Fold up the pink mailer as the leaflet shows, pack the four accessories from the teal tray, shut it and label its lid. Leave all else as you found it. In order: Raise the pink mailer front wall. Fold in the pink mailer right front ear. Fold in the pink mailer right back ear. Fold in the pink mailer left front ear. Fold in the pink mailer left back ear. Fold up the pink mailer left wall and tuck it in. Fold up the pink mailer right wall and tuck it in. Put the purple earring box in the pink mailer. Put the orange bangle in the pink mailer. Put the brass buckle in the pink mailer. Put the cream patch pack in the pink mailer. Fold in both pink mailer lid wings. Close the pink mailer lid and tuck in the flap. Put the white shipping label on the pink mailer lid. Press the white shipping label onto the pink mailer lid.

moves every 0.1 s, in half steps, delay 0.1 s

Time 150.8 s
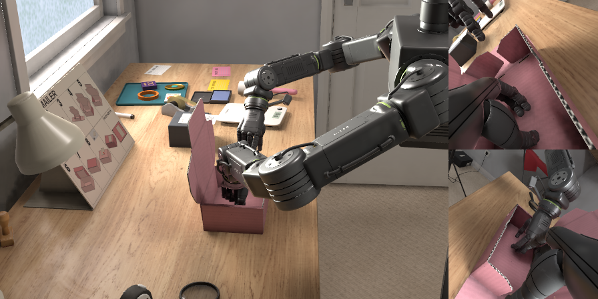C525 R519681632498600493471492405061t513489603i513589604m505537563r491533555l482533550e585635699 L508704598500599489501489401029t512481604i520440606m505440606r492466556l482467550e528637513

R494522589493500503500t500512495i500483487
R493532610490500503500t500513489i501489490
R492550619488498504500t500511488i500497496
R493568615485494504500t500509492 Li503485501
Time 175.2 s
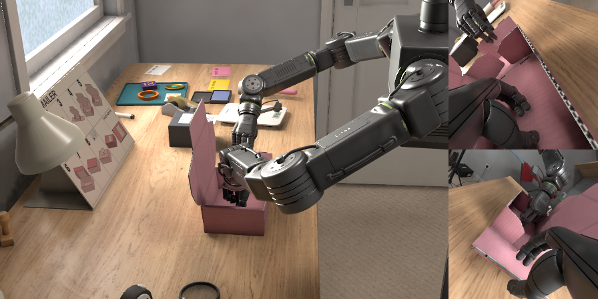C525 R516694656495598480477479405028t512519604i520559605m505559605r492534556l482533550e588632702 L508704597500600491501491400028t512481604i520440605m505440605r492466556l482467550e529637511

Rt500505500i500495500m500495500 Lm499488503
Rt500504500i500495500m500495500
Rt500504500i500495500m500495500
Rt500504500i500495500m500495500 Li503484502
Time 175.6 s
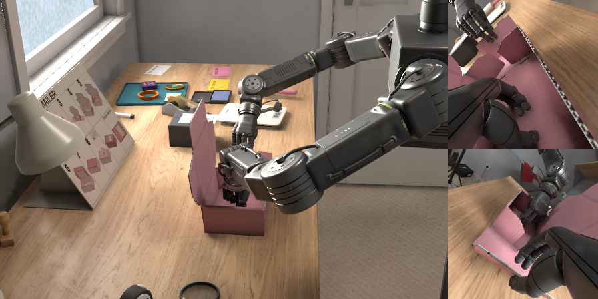C525 R516694656495598480477479405016t513525604i520553605m505553605r492534556l482533550e588632702 L508704597500600491501491400029t512481604i520440605m505440605r492466556l482467550e529637511

Rt500504500i500495500m500495500 Lm500488503
Rt500505500i500495500m500495500
Rt500505500i500495500m500495500
Rt500505500i500495500m500495500
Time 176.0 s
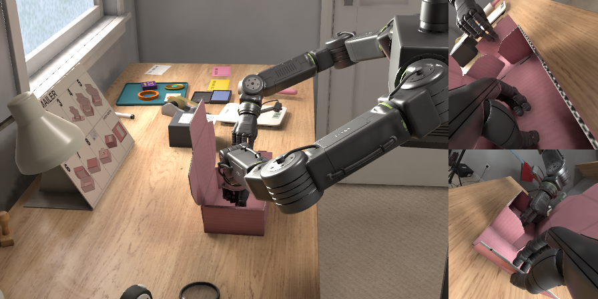C525 R516694656495598480477479405006t513529605i520547606m505547605r492534556l482533550e588632702 L508704597500600491502491400029t512481604i520441606m505439606r492466556l482467550e529637511

Rt501506498i499497499m500498499
Rt502519492i498492496m499492495r500500498l500500498
Rt504531483i496486492m499486490 Lm500490502
Rt505532481i496484491m499484489r500500497 Li502483500m501491502
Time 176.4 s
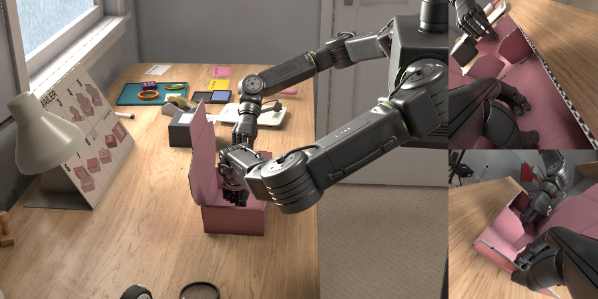C525 R515694656495598480477479405001t513531605i520544606m505545606r492534556l482533550e588632702 L508704597500600491502491400029t512481604i520441606m505439606r492466556l482467550e529637511

Rl501500498
Ri494486492r500500498
Ri495485492r500500498l501500498 Lm501492503
Rm499483489r500500498l500500498 Lm501493503
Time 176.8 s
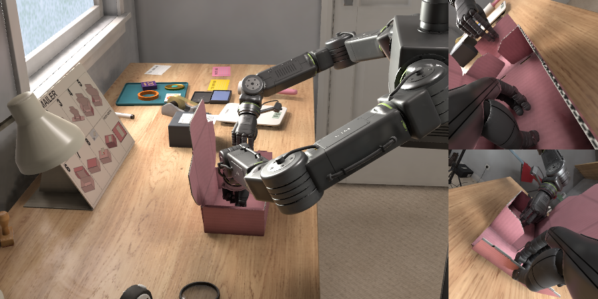C525 R515694655495598479477479405000t513534604i520544605m505545605r492534552l483533547e588633702 L508704597500600491502491400030t512481604i520440605m505438605r492466556l482467550e529637511

Li501484501
Rr500500498l500500498
R498496496504500498500 Lm501494503
R496488485511500498500
R494478471518500495500r500501499l500501499
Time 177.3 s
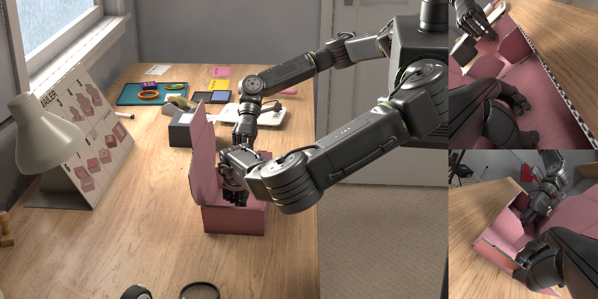C525 R515694655495598479477479405000t513534604i520544605m505545605r492533550l482533545e588633702 L508704597500600491502491400029t512481604i520440605m505438605r492466556l482467550e529637511

R492472463522500496500 Li501483501m501494503
R491468457523500494500 Lm501494503
R491464457526500494500t505529483r499501499l500501499
R492462460529500494500 Li500483501m501495503
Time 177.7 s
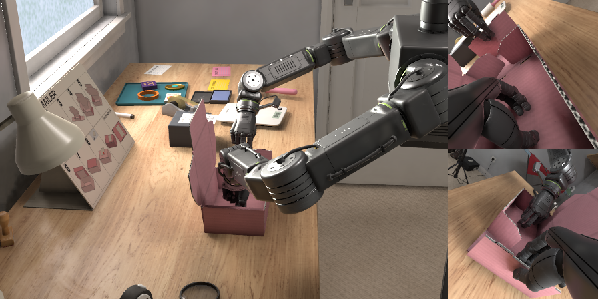C525 R515690650497600491477490403000t513535603i520544605m505545605r492534548l482534544e585629702 L508704597499600491501491400029t512481604i520441605m505439605r492466556l482467550e529637511

R492462463530500492500
R493466468526500494500e462466488 Li500482501
Ri496483491r500501499
R498480486
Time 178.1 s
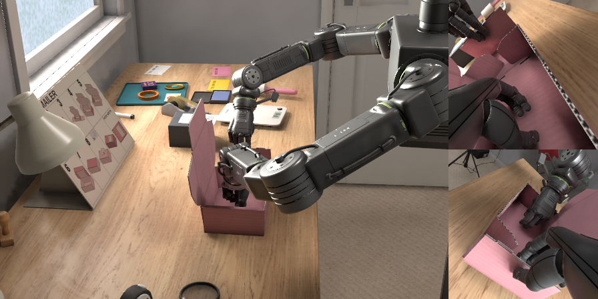C525 R514685645502600507477507403000t513535603i520544605m505545605r491535548l482535543e579625700 L508703598500600492501492400027t512481604i520442605m505440605r492466556l482467550e529637511

R497478490 Li500480501
Li500479501m502493503
Lm502493504
Li500478502m502492504
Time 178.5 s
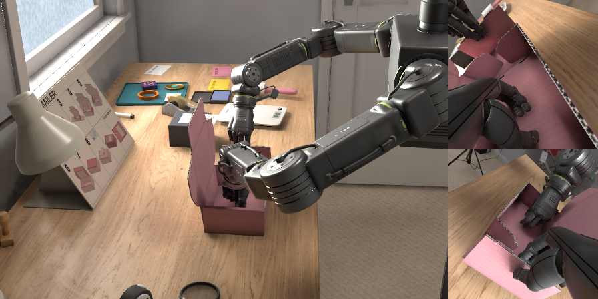C525 R514683644502599511477511403000t512535603i518544605m505545605r491536547l482535543e577623699 L508703598499600492501492400027t512481604i520443604m505441605r492466556l482467550e529637511

R498490496
R500500507490500503500
R502514521479500505500 Li500477501m502491503
R504524532471500506500
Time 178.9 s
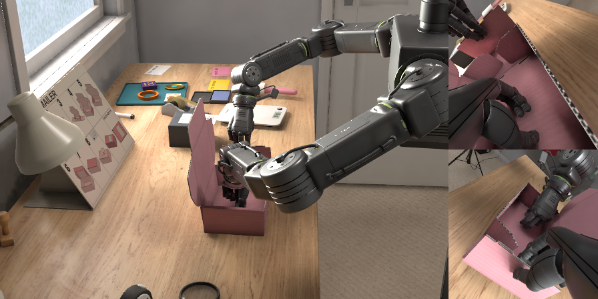C525 R514684644502600510477510403000t512535603i518544605m505545605r491536547l482535543e577623700 L508703598500600492501492400027t512481604i520442605m505441605r492466556l482467550e529637511

R506530541465500507500 Lm502492503
R506530543464500509500t505528483m499482488 Li500478500
R508534545464502509500
R505528535473502508500
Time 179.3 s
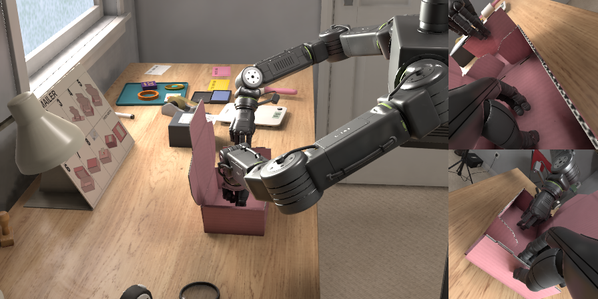C525 R514688649498600492477491403000t512535603i518544605m505545605r491536547l482535543e584628702 L508704597499600492501492400030t512481604i520439606m505438606r492466556l482467550e529637511

R502518521 Lm502495503
Li501481500
Lm501495502
Li501482500m501495502
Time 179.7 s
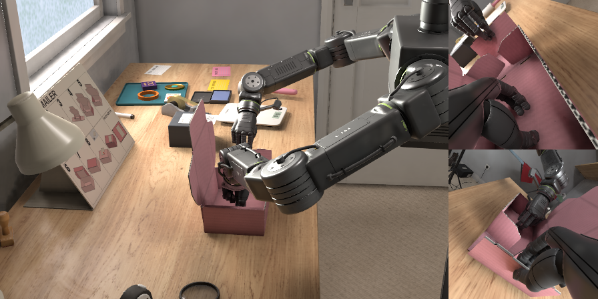C525 R515691653495598480477479405000t512534603i518543605m505544604r491536547l482535543e588632702 L508704597499600492501492400030t512481604i519438606m506439606r492466556l482467550e529638511

Lm501496502
R499494502500500500500t505529483i498485492m499484489 Li501483500
hold
hold
Li502484500m501496502
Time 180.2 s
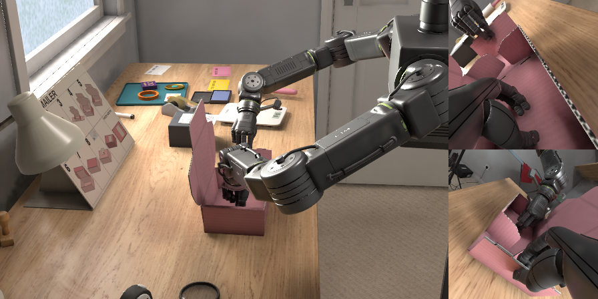C525 R515691653495598480477479405000t512534603i518543604m505544604r491536547l482535543e588631702 L508704597499600492501492400030t512481604i520438606m506439606r492466556l482467550e529638511

hold
R500506500t503523489i499488495m499487493 Lm500497502
Rt501508497i500496498m500495498 Li502485501
Rt500499500i499501500m500501500
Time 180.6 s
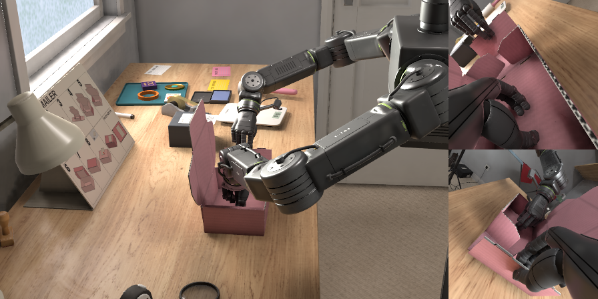C525 R515691653494598480477479405000t512533604i521543605m505544604r491536547l482535543e588631702 L508704597499600492501492400030t512481604i520439605m506439605r492466556l482467550e529638511

Ri497502500
Rt500499499i499502500m500502499
Ri500502500m500502500
Rt500495500i499506500m500506500r500499501l500500501 Li503485501
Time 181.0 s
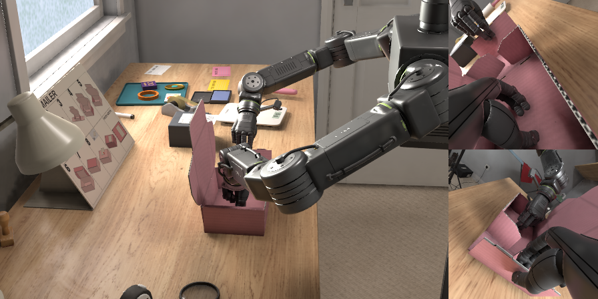C525 R515691653494598480477479405003t512531604i518545605m505546604r491536547l482535543e588632702 L508704597499600492501492400029t512481604i520439605m506440605r492466556l482467550e529638511

Rt500488501i500512501m500512501r500498503l501498502
Ri501512501m500511501r500499505l500498504 Li503486502
Rm500508501l500499503 Lm500497502
Ri501504500r500500502
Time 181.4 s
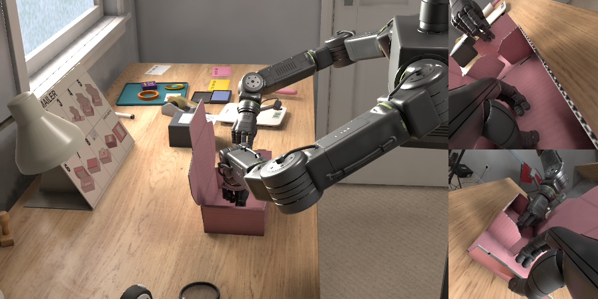C525 R515691653495598480477479405025t512520604i519557605m505558605r492534551l482533546e588632702 L508704598499600492502492400029t512481604i520439605m506440606r492466556l482467550e529638511

Rt501499500r500500502l500500501 Li503486501
Rl500500501
Rr500500502l500500501 Lm499497501
Rr500500502l501500501
Rl501500501 Li503487501
R499498502l500500501
R501488508r500500501l500500501
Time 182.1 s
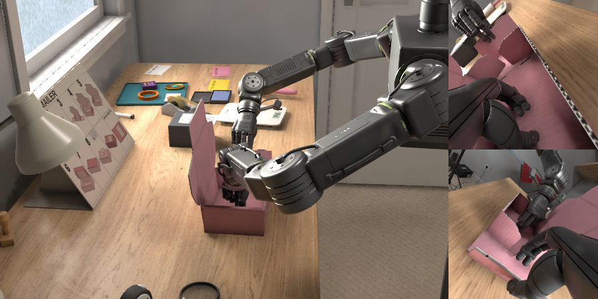C525 R515691653494598480477479405029t513519604i519560605m505560605r492534555l482533548e588632702 L508704598500600492502492400029t512481604i520439606m505440606r492466556l482467550e529638511

R502476514l500500501 Lm500497500
R503462517501500498500
R499456509504500498500 Li503487500
R485464480515506496500
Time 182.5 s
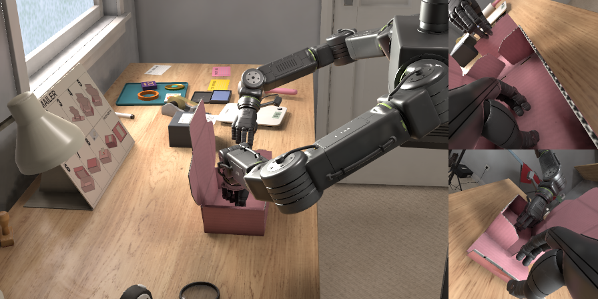C525 R515689655494598480477479405029t513518604i519560605m505560605r492534555l482533549e589630703 L508704598500600492502492400029t512481604i520440606m505439606r492466556l482467550e529638511

R470482449525512493500 Lm500499501
R461512434527518492500 Li503488501
R459538437522524493500l500500501 Lm500499501
R469550447510528497500e463510476 Li503488502m500500501
